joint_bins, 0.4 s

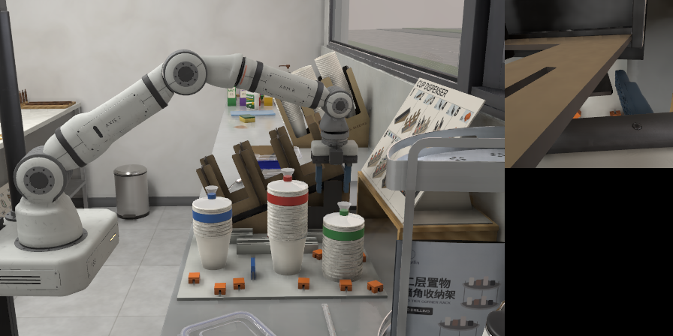R joints -12 51 58 5 71 -83, 741 158 145, -1 8 -100, 100 5 0, 58. Torso joints 556. Camera 602 -1214 573, -5 96 -26, 100 5 -1

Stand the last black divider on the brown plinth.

128 128 127 128 128 128 42 128
